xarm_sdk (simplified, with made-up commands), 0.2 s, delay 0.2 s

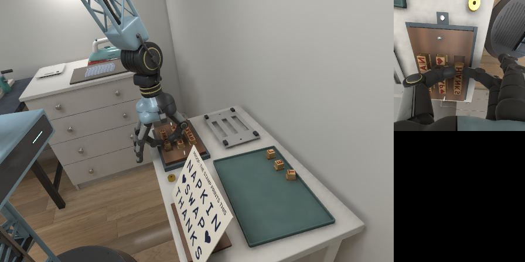R 487 229 42, 4 -2 -100, -97 -23 -4, 12, tips 0 -19 158, 30 94 176, 0 16 160, -30 95 176. Base. Camera 583 -400 502, 1 82 -57, 99 -9 -12
arm.set_servo_cartesian([487.2, 229.2, 42.4, -177.9, -1.8, -76.6])
arm.set_gripper_position(67)
arm.move_thumb(0.0, -19.4, 158.2)
arm.move_index(30.3, 94.5, 176.4)
arm.move_middle(0.0, 15.9, 160.4)
arm.move_ring(-30.3, 95.4, 176.0)
base.move(0.0, 0.0, 0.0)

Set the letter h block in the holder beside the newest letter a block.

arm.set_gripper_position(106)
arm.move_thumb(0.0, -22.1, 158.2)
arm.move_index(30.3, 108.5, 169.4)
arm.move_middle(0.0, 19.9, 160.3)
arm.move_ring(-30.3, 108.4, 169.0)
base.move(-0.1, 0.1, 0.0)
